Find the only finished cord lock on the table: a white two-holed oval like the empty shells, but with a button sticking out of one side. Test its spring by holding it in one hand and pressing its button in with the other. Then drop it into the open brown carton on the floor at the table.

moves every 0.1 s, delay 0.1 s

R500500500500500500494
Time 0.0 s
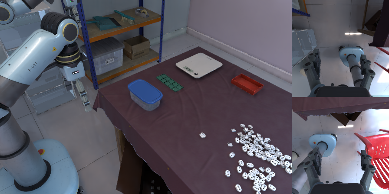C542 R448611370499600500558500418104e402577310 L405610519500600501558501418104e343579475

R503499501
R509498501500501499490
R519496502500502498500
R530494504500502496493
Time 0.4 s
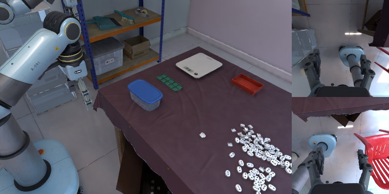C542 R452610371501600500556499417092e404577312 L405610519500600501558501418104e343579475

R542492506501503495500
R552489507501504494493
R559486507501505493500
R562483507501505493494
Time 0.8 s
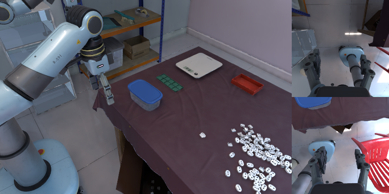C542 R473606373508600501552496414080e416576320 L405610518500600501558501418104e343579475

R562480506501506493500
R561477505502506493494
R560473504502505493500
R558470503501505494494
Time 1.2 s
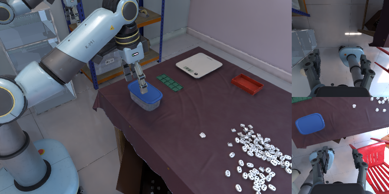C542 R499597376516599502544495410068e430570331 L405610518500600501557501418104e343579474

R557467502502505494500
R555465501502505494494
R553461500502505495500
R551458500502505495494 L499499500
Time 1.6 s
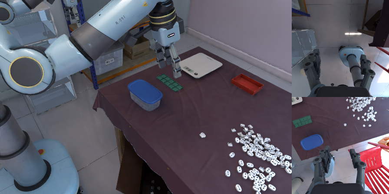C542 R523582376523597504537495407057e444558343 L405610518500600501558501418104e343579474

R548455499503504495500
R545453498503504496493
R541450497502504497500
R537449498502503497494
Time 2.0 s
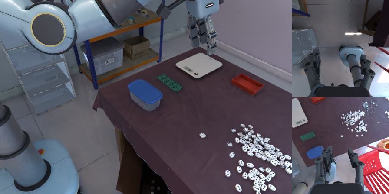C542 R543563376527596507531498405044e456538353 L405610519500600501558501418104e343579475

R531454498502502498500
R525461498
R518470499501501499500
R511479499
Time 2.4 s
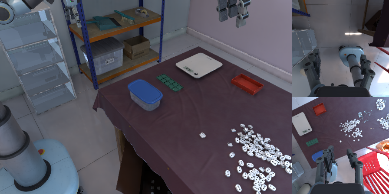C542 R554546375528596509529500404039e462513359 L405610519500600501558501418104e343579475

R505489500
R502495500
hold
hold
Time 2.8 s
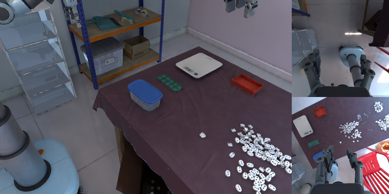C542 R555544375528596508529500404039e462507360 L405610519500600501558501418104e343579475

hold
R499501500 L500500500
R499503500e500504500 L500503500e500503500
R500507500e500506501 L500507499e500507500
R500510500e500510501 L499510499e500511500
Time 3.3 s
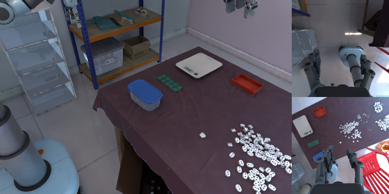C542 R555545375528596508529500404039e462509360 L405611519500600501558501418104e343581475

R499513500e500515500 L499512500e500514500
R499516500e501518500 L499516500e500517500
R499519499e501521500 L500519500e500520500
R500521499e501524500 L500522500e500522500
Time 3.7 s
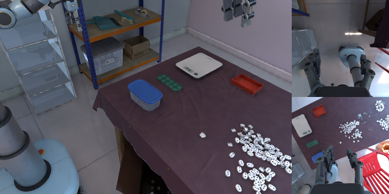C542 R555551375528596508529500404039e462517360 L405618519500600501558501418104e343588474

R500524500e501527500 L500524500e500523500
R499525500e501528500 L499526500e499523499
R499523500e501526500 L499523500e500522500
R499521500500500500500e501524500 L500521500e500522500
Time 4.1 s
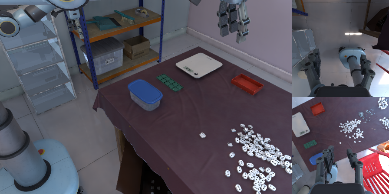C542 R555562375528596508529500404039e463529360 L404629519500600500557501418104e343598474

R499520500e501524500 L500520500e501522500
R500520500e501524500 L500520499e501522500
R500520499e501524500 L500521499e500522500
R499521499e501525500 L499523500e500522500
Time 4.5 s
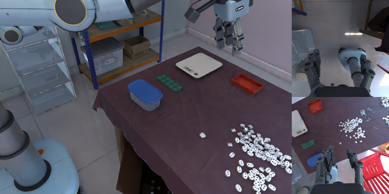C542 R555571375528596508529500404039e463539360 L405638518500600500557500418104e343607474

R499520500e501525500 L499523500500500501500e500522500
R500521500e501525500 L498524499499500501500e500522500
R500521500e502524500 L498524499e500522500
R499520500e502524500 L498524499e499522500
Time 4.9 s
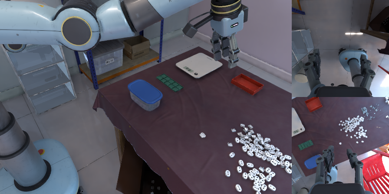C542 R555581375528596508529500404039e464550360 L404648518499600500557500418104e343617474

R499518500e502523500 L499523499500500501500e500521500
R499519499e502523500 L498524499499500501500e501521500
R500520499e502524500 L498524499499500501500e500522500
R500520500e502525500 L498525499e500523500
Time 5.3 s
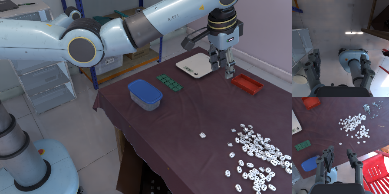C542 R555589375528596508529500404039e464561360 L404659518498600499558500418104e343626474

R499522500e502526500 L498527498499500501500e500523499
R499521500e502526500 L498527498e500522499
R499520500e502524500 L498526498499500501500e500522499
R499517500500500500500e502522501 L498523499499500501500e500522500
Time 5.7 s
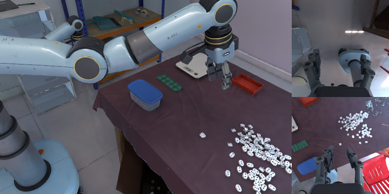C542 R555598375528596508529500404039e465572359 L403670517496600498558500418104e343636474

R500520500e502524501 L497525499499500501500e500522500
R500520500e502525500 L497526499499500502500e500523499
R499520500e503525500 L497527498e500523499
R499519500e503524500 L498525498499500501500e500523499
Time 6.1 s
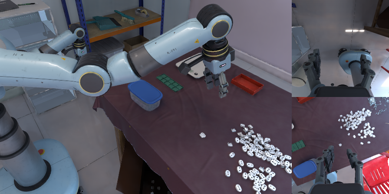C542 R555607375528596508529500404039e466583359 L402682517494600496558500418104e342645474

R500521500e503525500 L497527498499500501500e499523499
R500520499e503525500 L497527498499500502500e500523499
R499520499e503525499 L497528498e500524499
R499520500e503526500 L497528498499500501500e499524499
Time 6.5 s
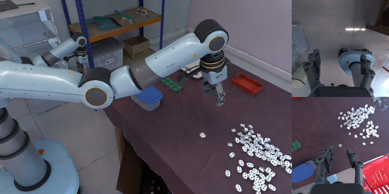C542 R555616375528596508529500404039e467594359 L401693516491599495557501418104e342655474

R499521500e503526500 L496529497499500502500e499524499
R500520500e503525500 L496528497499500502500e499523499
R500521500e503525500 L496528497499500502500e499523499
R499519500e503525500 L496528498499500502500e499523500
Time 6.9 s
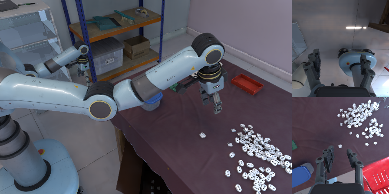C542 R555625375528596508529500404039e469605358 L399706515489599493557501418104e342665473

R499519500e503525499 L496528498498500502500e499523500
R500519499e503525499 L496528497e499523500
R499520499e503525499 L495529497499500502500e498524499
R499519500e504525499 L495529496499500502500e499524499
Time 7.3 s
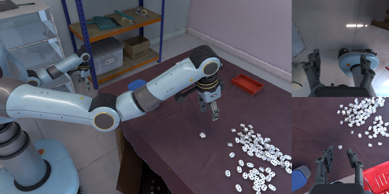C542 R555633375528596508529499404039e470617357 L398718514486599491557501418104e341675473

R500519500e504525500 L496528496498500502500e499524499
R500517500e504524500 L496526497498500502500e499524500
R499514500e505522500 L496522498e499524500
R499510500e504517500 L496517498499500501500e499518499
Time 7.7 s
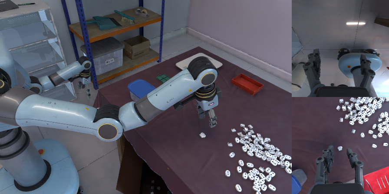C542 R555641375528596508529500404039e472627357 L396730512483598489557500418104e341686473

R499506499e502511499 L497512498e500511499
R499503499e501505499 L499507499e500505499
L499504499
R500500500 L499502499500500501500
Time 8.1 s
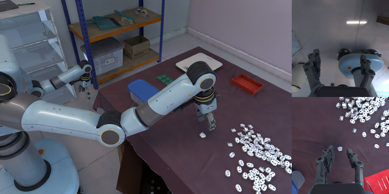C542 R555643375528596508529500404039e472630357 L395735512483598488557500418104e341689473

R500500500
L500500500500500500500
hold
hold
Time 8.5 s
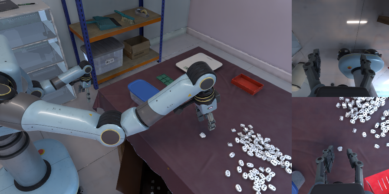C542 R555644375528596508529500404039e472630357 L395735512482598488557501418104e341689473

R500503500500500501500
R500507500499500503500
R500511499498501506500
R500513499498501509500
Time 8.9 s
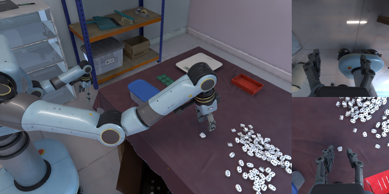C542 R555646375525597507529500404039e473628359 L395735512482598488557501418104e341689473

R499516499497501511500
R497517500496500512500
R495515501496500511500
R494511501497499509500
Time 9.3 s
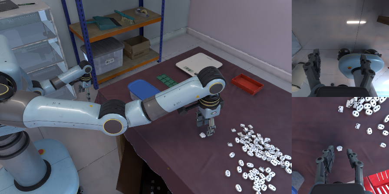C542 R555653375508600503528500404039e475619365 L395735512482598488557501418104e341689473

R495507501498499506500
R496504500499499503500
R498502500499500501500
hold
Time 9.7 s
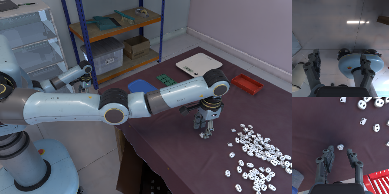C542 R552656375500600500529500404039e475615366 L395735512482598488557501418104e341689473

R500499501500500500500
R499499500
hold
hold
